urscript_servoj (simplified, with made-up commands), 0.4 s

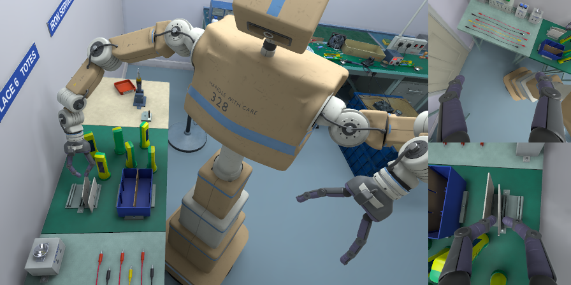R joints 43 59 -84 60 -30 20 139, 385 -444 119, 30 39 -87, 70 -71 -8, 10, tips 0 -14 146, 0 13 147. L joints 31 116 9 144 -60 33 -136, 279 338 566, 42 -27 -87, -44 -90 7, 126, tips 0 75 146, 0 -74 147. Torso joints 735. Base. Camera 669 205 1076, -61 -27 -74, -56 81 17
right: servoj([0.7571, 1.0266, -1.4642, 1.0503, -0.5292, 0.3552, 2.4182])
right: rq_move(235)
right: set_thumb([0.000, -0.014, 0.146])
right: set_index([0.000, 0.013, 0.147])
left: servoj([0.5334, 2.0186, 0.1615, 2.5057, -1.0518, 0.5810, -2.3690])
left: rq_move(0)
left: set_thumb([0.000, 0.075, 0.146])
left: set_index([0.000, -0.074, 0.147])
set_torso([0.735])
set_base([0.000, 0.000, 0.0000])

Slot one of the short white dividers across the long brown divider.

right: servoj([0.7507, 1.0143, -1.4622, 1.0347, -0.5253, 0.3567, 2.4139])
right: rq_move(234)
set_base([0.000, 0.000, 0.0003])
